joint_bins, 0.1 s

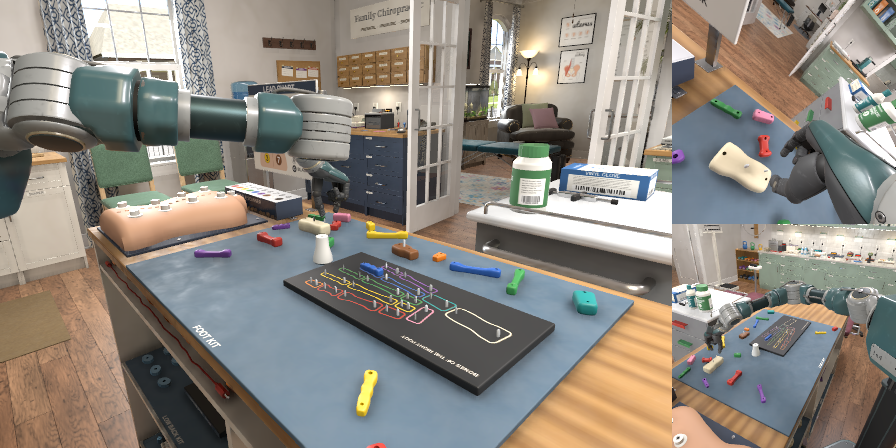R joints 62 73 -69 91 47 -69 72, 557 -487 77, -1 1 -100, 68 -73 -1, 17, tips 15 24 124, 15 69 125, 7 44 73, -10 41 66, -22 40 59. Torso joints 723. Base. Camera -478 -523 362, 95 2 -30, 1 -100 -4

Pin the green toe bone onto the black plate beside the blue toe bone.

133 111 129 109 126 126 119 46 128 128 128 128 128 128 128 128 128 128 128 128 128 128 128 128 128 128 128
